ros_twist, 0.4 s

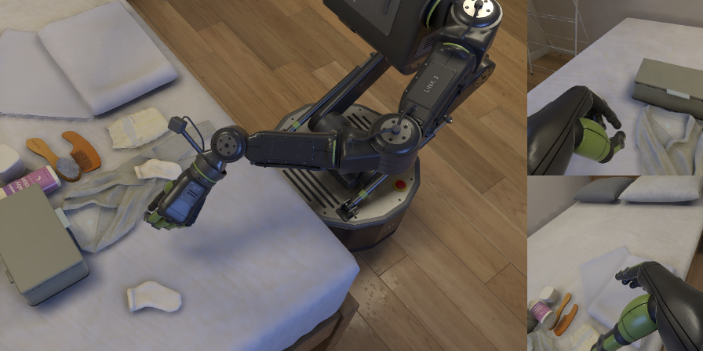R 468 -286 297, 68 32 -66, 30 -94 -15, 96, tips 15 -12 123, 21 106 124, 4 106 125, -13 107 122, -28 104 102. L 718 92 89, 39 -48 -79, -78 -63 0, 0, tips 16 -38 121, 17 -56 122, 6 -44 72, -10 -40 64, -22 -39 58. Camera 912 620 1015, -38 -42 -82, -80 59 7

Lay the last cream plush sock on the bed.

right_twist: {linear: {x: 0.000, y: 0.000, z: 0.000}, angular: {x: 0.00, y: 0.00, z: 0.00}}
right_gripper: {position: 0.096}
right_thumb: {thumb_x: 0.000, thumb_y: 0.000, thumb_z: 0.000}
right_index: {index_x: 0.000, index_y: 0.000, index_z: 0.000}
right_middle: {middle_x: 0.000, middle_y: 0.000, middle_z: 0.000}
right_ring: {ring_x: 0.000, ring_y: 0.000, ring_z: 0.000}
right_little: {little_x: 0.000, little_y: 0.000, little_z: 0.000}
left_twist: {linear: {x: 0.108, y: 0.177, z: -0.036}, angular: {x: -0.03, y: -0.04, z: 0.30}}
left_gripper: {position: 0.013}
left_thumb: {thumb_x: -0.005, thumb_y: 0.025, thumb_z: 0.008}
left_index: {index_x: -0.004, index_y: -0.027, index_z: 0.008}
left_middle: {middle_x: 0.000, middle_y: 0.000, middle_z: 0.004}
left_ring: {ring_x: 0.000, ring_y: 0.000, ring_z: 0.003}
left_little: {little_x: 0.002, little_y: 0.000, little_z: 0.004}
